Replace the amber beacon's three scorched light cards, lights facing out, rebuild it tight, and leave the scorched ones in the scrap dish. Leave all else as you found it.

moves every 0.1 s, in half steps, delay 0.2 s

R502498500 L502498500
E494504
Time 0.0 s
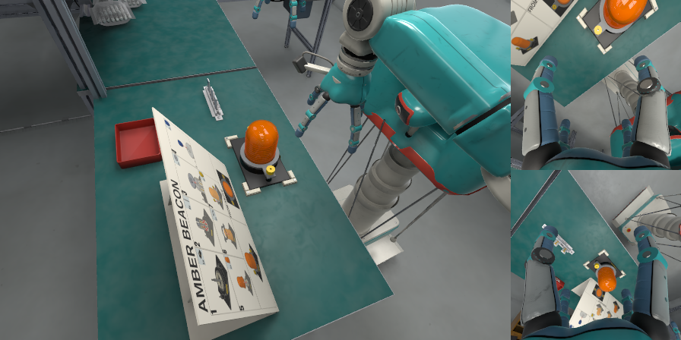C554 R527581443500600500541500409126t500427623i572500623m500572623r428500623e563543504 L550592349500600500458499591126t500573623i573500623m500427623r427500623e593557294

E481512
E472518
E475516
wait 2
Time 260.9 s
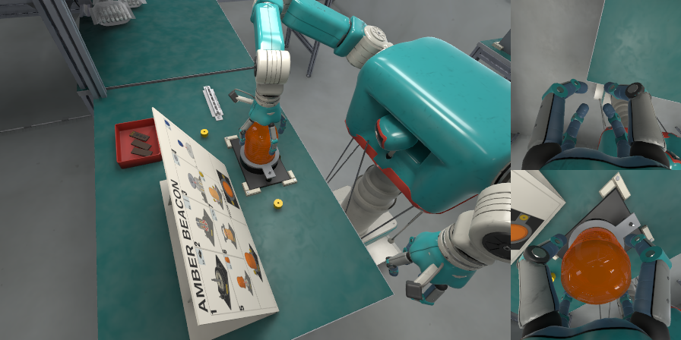C554 R519637379500600500591500542106t500441623i559500623m500559623r441500624e523577451 L582618283500600500402500519036t500525623i525500623m500475623r475500623e641583246

R502444502
R502438502
R502446500
R502462500
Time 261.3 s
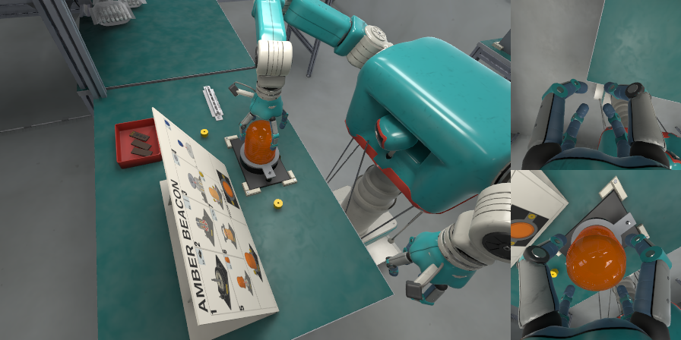C554 R519628379500600499591501542106t500441623i559500623m500560623r441500624e525573451 L582618283500600500402500519036t500525623i525500623m500475623r475500623e641583246

R502480500
R500492502
hold
hold
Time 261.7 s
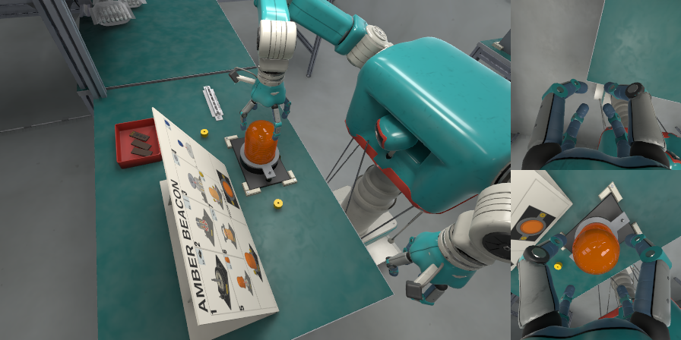C554 R519622379500600500591500542106t500441623i559500623m500560623r441500624e525571451 L582618283500600500402500519036t500525623i525500623m500475623r475500623e641583246

R482498511500484500500t500507500i495500500m500495500r504500500 L489502516500494500500
R459496523500464500500t500514500i488500500m500488500r511500500 L471508535500486500500
R429496539500442500500i488500500m500488500 L448514558500476500500
R410496549500426500500i488500500m500488500r511500500 L435518574500468500500
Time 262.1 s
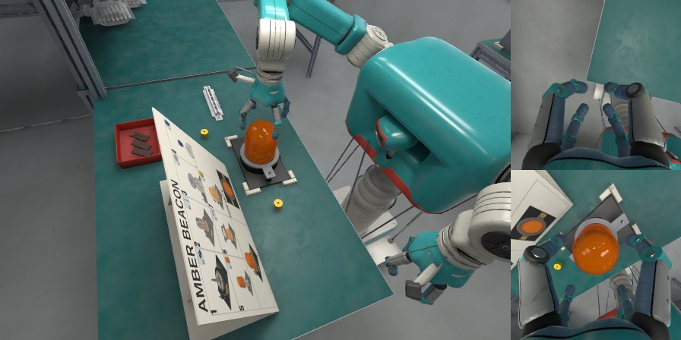C554 R516621380500600499587500549100t500444623i557500623m500557623r442500624e525573453 L580619285500600500401500516036t500525623i525500623m500475623r475500623e636583247

R398496556500416500500i488500500m500488500r511500500 L429522583500464500500
R394498556500412500500t500502500i488500500m500488500r511500500e496516514 L425522587500464502500
R398502554500410502500t500504500i488500500m500488500r512500500e494516504 L423524589498462502500
R404512551500410502500t500507500i488500500m500488500r512500500 L421524591500462502500
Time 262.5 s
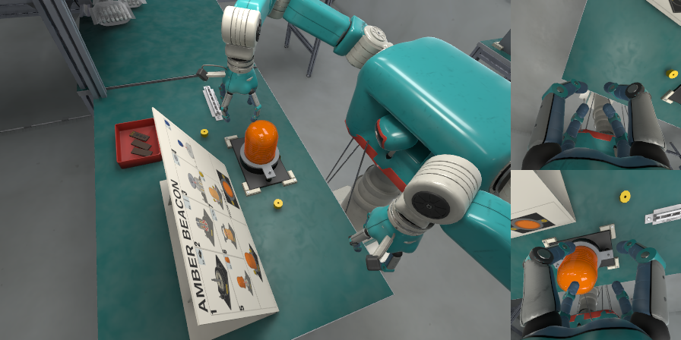C554 R496621391500600499549500587075t500454623i542500623m500543623r456500624e524577458 L566623301501600500400501492036t500525623i525500623m500475623r475500623e616585255

R423540543500420500500t500512500i488500500m500488500r512500500 L421524593500462500500
R445564530500430500500t500512500i495500500m500495500r511500500 L421524591500460500500
R471586517500442502500t500512500i494500500m500495500r506500500 L423528591500458502500
R488594506500456502500t500501500i496500499m500496499r504500499 L427534587500458502500
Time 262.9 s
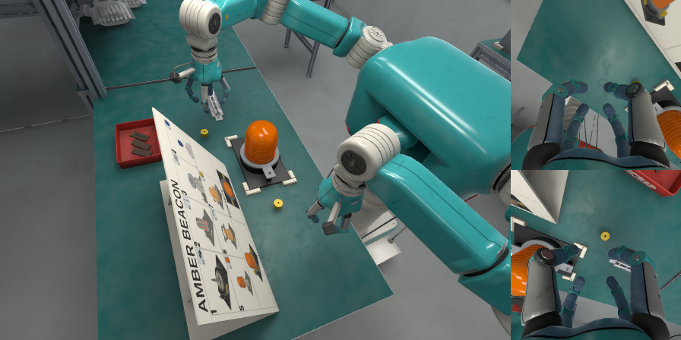C554 R478628401501600499490501599052t500464623i529500623m500529623r469500624e522584457 L549629320501600500407501464036t500525623i525500623m500475623r475500623e596586272

R500580500500468502500t500504499i489500497m500489497r509500497 L440548570500456502500
R502556498500480500500t500505500i499500500m500498500r502500500 L458562550498456502500
R502526500500490500500t500505499i496500499m500496499r505500499 L479558527500464502500
R502506500t500501500i503500501m500503501r497500501 L492546512500474502500
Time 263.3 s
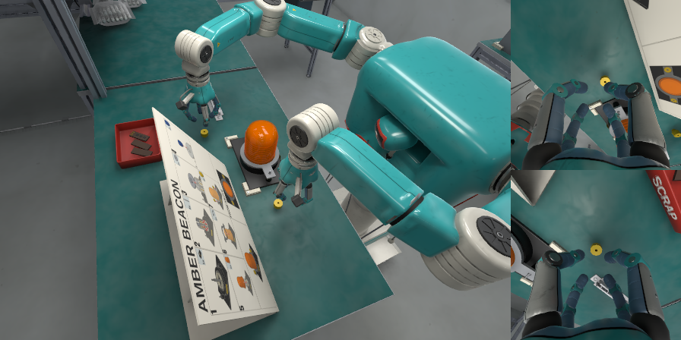C554 R475646402500600500461500592038t500471623i522500622m500522622r477500622e520592459 L534638337501600500423501436036t500525623i525500623m500475623r475500623e585591288

Rt500501501 L500524502500484502500
Rt500501501
L502498500
Rm500501501
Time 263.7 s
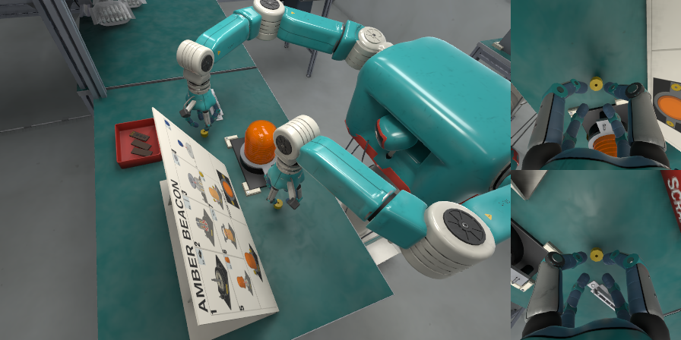C554 R475649402500600500458500591036t500474623i523500623m500524622r476500623e520593459 L532647339500600500435500424036t500525623i525500623m500475623r475500623e584594289

hold
hold
R500514502 L502514500
R500532502 L500530498
R500540500 L500540500
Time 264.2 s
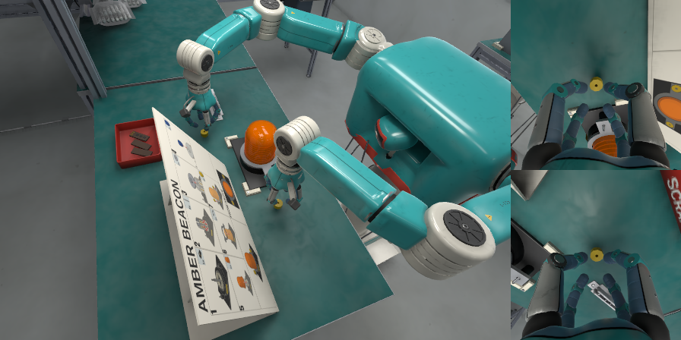C554 R475650402500600500458500591036t500475623i524500623m500525623r475500623e520594459 L532648339500600500435500424036t500525623i525500623m500475623r475500623e584595289

R500536498 L500536500
R502530500 L502530500
R502520502 L502520500
R502510502 L502510500
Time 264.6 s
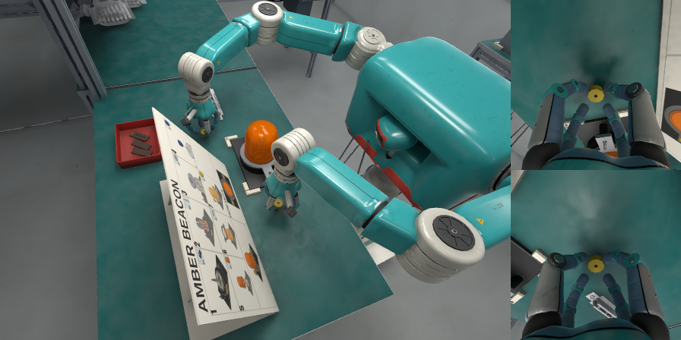C554 R475658402500600500458500591036t500475623i524500623m500525623r475500623e520597459 L532656339500600500435500424036t500525623i525500623m500475623r475500623e583599288

hold
hold
hold
Rt500506500i496500500m500494500r505500500 Lt500495500i496500500m500506500r505500500
hold
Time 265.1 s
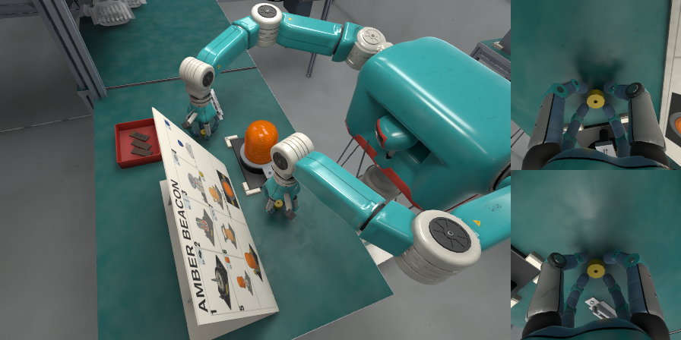C554 R475660402500600500458500591036t500475623i524500623m500525623r475500623e520598459 L532658339500600500435500424036t500525623i525500623m500475623r475500623e583600288

Rt500506500i496500500m500494500r505500500 Lt500495500i496500500m500506500r505500500
Rt500505500i496500500m500494500r505500500 Lt500495500i495500500m500506500r506500500
Ri496500500r505500500 Lt500496500
Ri496500501 Lt500497500i495500500
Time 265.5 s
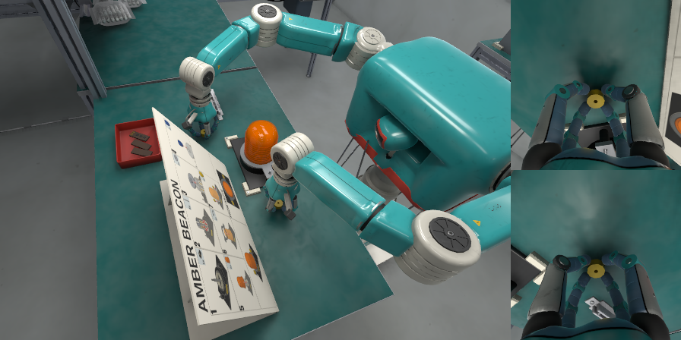C554 R475660402500600500458500591023t500482623i520500623m500519624r480500623e520598459 L532658339500600500435500424024t500519623i520500623m500481624r481500623e583600288

Rt500504498i496500498m500494497r504500498 Lt500497498i496500498m500506497r505500497
Rt500507496i492500496m500489495r508500496 Lt500494496i492500496m500511494r509500495
R500492500m500489494 L502492502t500494497i494500497m500510495r508500496
R502480500t500507496r508500496 L502480502i494500497
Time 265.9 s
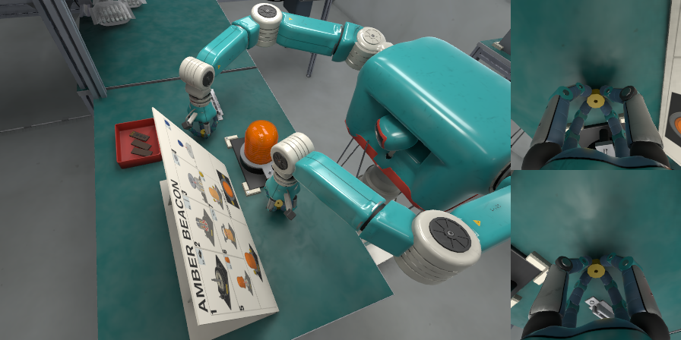C554 R475660402500600500458500591019t500484623i517500622m500517623r484500623e520598459 L532658338500600500435500424019t500517623i517500622m500484623r484500623e583600288

R502464500t500508496i491500496m500488494r510500495 L500462504i494500497
R502448502i491500495 L498446508500496500500
R502428502500498500500i490500495m500487494 L497436518500492500500
R504404500500494500500 L495430532500486500500
